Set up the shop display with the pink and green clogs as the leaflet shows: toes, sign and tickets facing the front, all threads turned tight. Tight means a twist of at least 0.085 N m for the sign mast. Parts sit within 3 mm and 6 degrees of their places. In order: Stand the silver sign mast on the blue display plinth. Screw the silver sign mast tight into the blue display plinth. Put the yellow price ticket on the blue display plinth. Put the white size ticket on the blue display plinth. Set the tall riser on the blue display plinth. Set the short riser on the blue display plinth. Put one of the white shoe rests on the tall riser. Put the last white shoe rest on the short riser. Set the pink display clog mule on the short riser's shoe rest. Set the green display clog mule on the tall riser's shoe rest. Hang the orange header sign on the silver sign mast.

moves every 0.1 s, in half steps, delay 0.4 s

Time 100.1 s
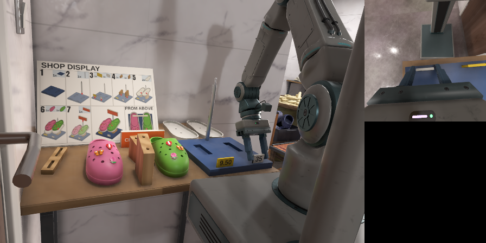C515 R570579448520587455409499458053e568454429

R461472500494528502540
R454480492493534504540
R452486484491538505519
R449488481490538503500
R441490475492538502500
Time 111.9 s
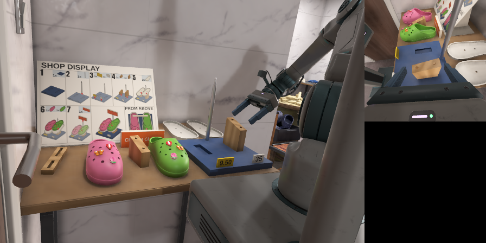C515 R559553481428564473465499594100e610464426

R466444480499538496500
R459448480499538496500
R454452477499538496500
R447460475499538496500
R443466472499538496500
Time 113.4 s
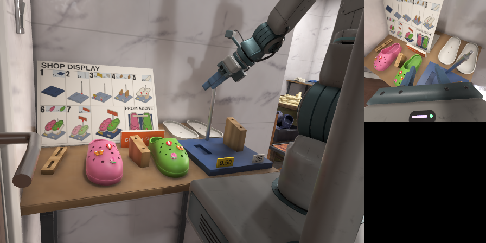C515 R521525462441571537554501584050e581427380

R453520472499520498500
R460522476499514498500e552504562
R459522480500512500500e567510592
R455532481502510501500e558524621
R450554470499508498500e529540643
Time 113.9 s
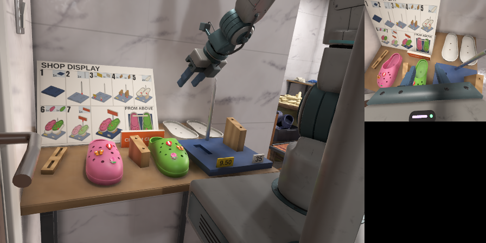C515 R503525453455573551575500566050e562424364

R452570470499506498500
R454582469502504499500
R454590469
R454592469
R458590470
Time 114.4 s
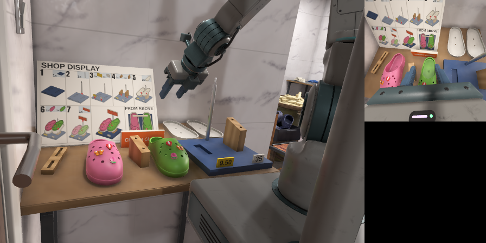C515 R491535446462574555582500557050e575430391

R461584473
R471562479
R484538486
R494518493
R498506499
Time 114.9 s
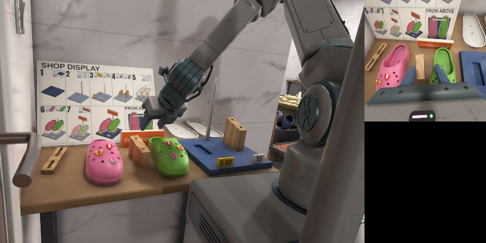C515 R480560438463574556583499556050e560450424

R500500500
hold
hold
hold
R497504505
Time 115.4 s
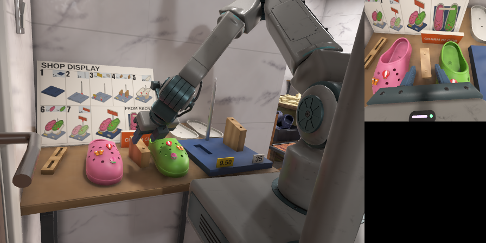C515 R476567435463574556583499556050e551460431

R494512510
R490522515498500501500
R487526520
R487530522
R487528522
R486526518
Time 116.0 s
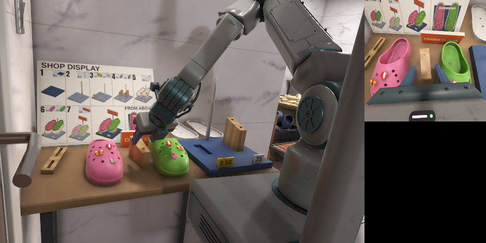C515 R475569437463574556583499556050e550461432

R490522515
R493514512501500502500
R496508507
R499504502
hold
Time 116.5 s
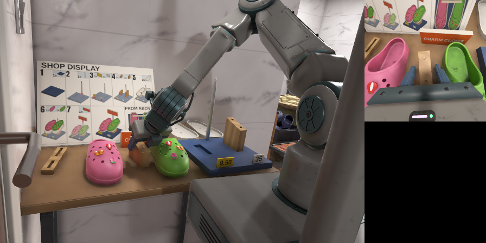C515 R472576442463574555583500556050e548468437

hold
R500498500500500500460
R500500500500500500460
R500500500500500500460e505504505
R500500500500500500490
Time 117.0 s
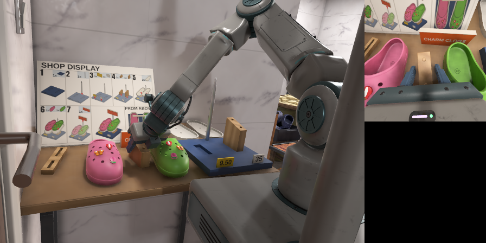C515 R471578444462574556583500556050e547471438

R500498500500500500490
R500488500500500500490
R500474500
R504454501
R509434504500502500500
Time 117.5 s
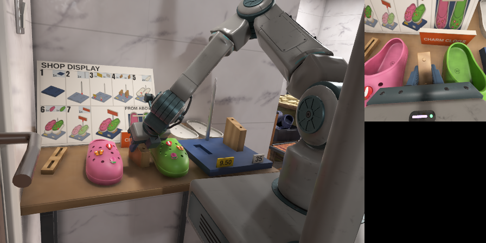C515 R471578444462574555583500556030e548471439

R521420507500504500500
R532414512500506500500
R549422520500506500500
R564438528499506498500e571438443
R579460538e576456452
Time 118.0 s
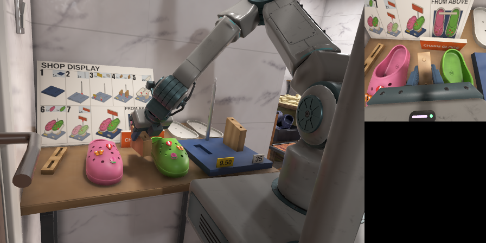C515 R472567444462574556583501555030e552463434

R587478544500502500500
R589496546500504500500
R587512544500506500500
R585530543500506500500
R586542541500508500500
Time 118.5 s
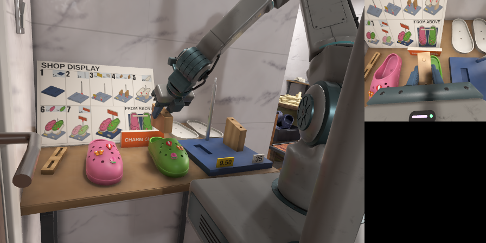C515 R489550451465574557586500552030e569445419

R586548541500510500500
R581550538500510500500
R562550530
R543548521502504499500
R522538511
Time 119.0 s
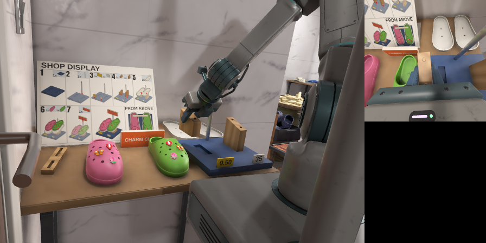C515 R512557463469574559588500547030e586446418

R504526501500502500500
R499512498
hold
R500500500
hold
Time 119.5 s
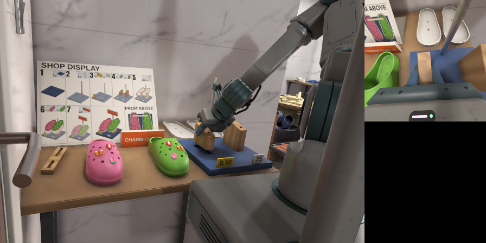C515 R524569469471574561590500543030e598458427

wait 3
R500504500
R502508499
R502510499
R499510498
R500510500
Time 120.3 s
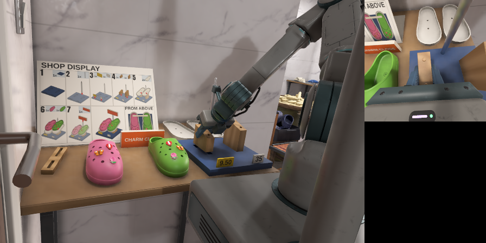C515 R524570469472574561591500542030e598459428

R500510500
R500512500
R500510500
R500510500
R499510498
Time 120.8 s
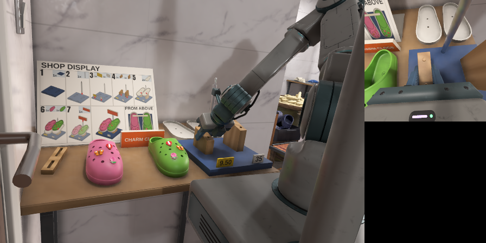C515 R524573469472574561591500542030e598462430

R500500500
hold
hold
hold
hold
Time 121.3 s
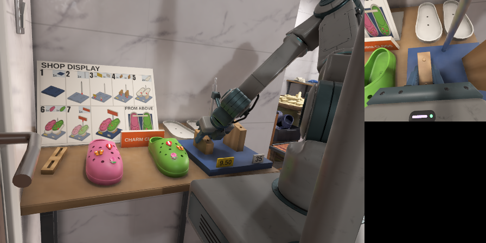C515 R524575469472574561591500542030e598465432

hold
R500500500500500500510
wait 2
R501494498
R502484493
R507468488
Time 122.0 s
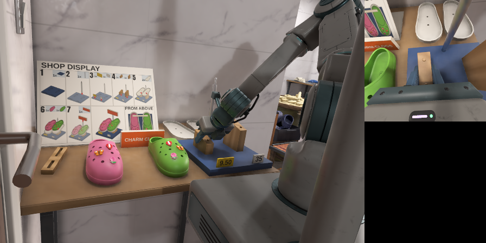C515 R524575469472574561591500542040e599465432

R510450485
R522436490
R535432501500500500540
R550432517502500501540
R563434532502500501540
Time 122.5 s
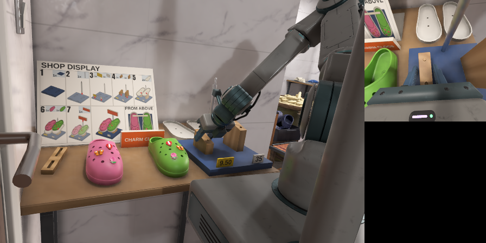C515 R525572468472574561591500542040e599461429

R569442545502500501530
R567450554502500501500
R562464566502500501500
R556478576504500501500
R549492586505500503500
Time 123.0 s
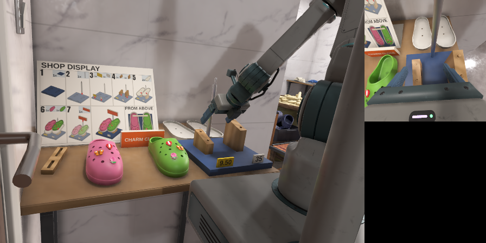C515 R536554470471573562591500542094e602443407

R545504594505500503500
R534514594
R521520590504502501500
R503528584504502501500
R487538580
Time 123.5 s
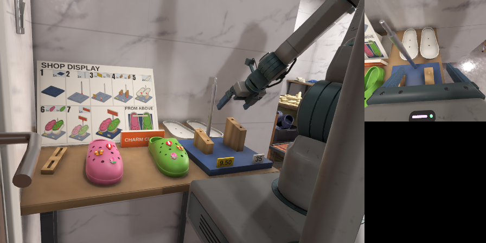C515 R552545489470571564591500542110e607442401

R469548575502500501500
R455554569
R445560563
R438562561504500499500
R436560561
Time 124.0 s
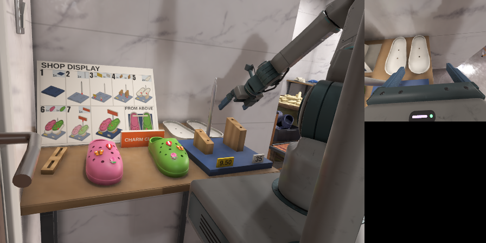C515 R556552512469569566591500542110e608454417

R441558558
R450546545
R465532530
R482516517502502501500
hold
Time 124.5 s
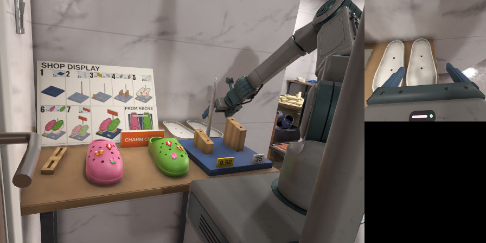C515 R542567530469567567591500542110e599471436

hold
R499500498
hold
hold
hold
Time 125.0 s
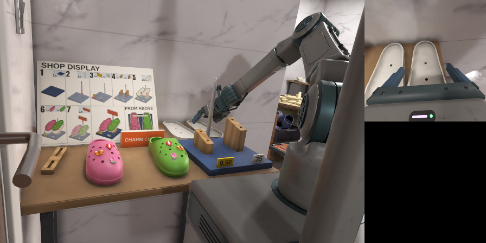C515 R534575538469567568591500542110e592480443

R499504504
R497510511
R493520519
R488524524
R487528527
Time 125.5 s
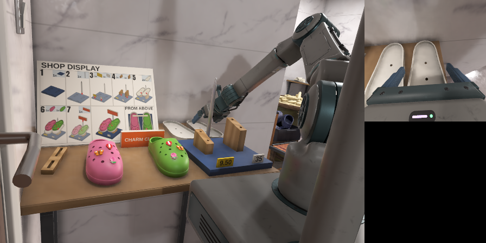C515 R534575538469566568591500542110e592480443

R489526528
R490524524
R491518519
R494514514
R496508509501502502500
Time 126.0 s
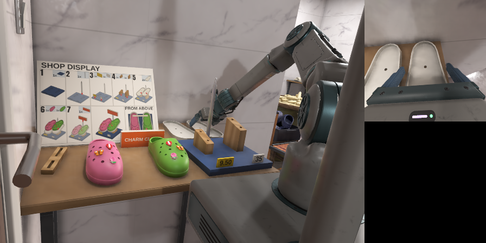C515 R531581543469567568591500542110e588485447

hold
R500500500500500500500
R500498500
hold
hold
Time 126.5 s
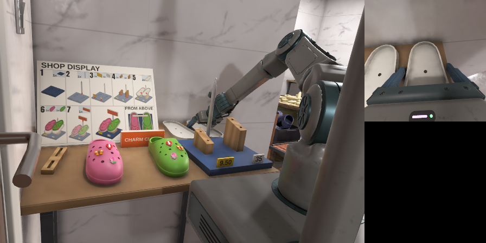C515 R529585547469566568591501541110e584491449

R500500500500500500460
R500500500500500500460
R500500500500500500460
R500500500500500500490
R500498500500500500490
R500490500500500500490
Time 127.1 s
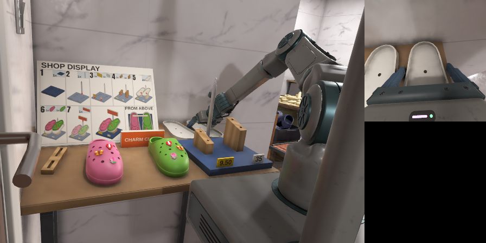C515 R529585548469566568591500541108e584491449

R500476500
R503454497
R509436495
R522424488502500501500
R531418479505500503500
R543414474505500503500
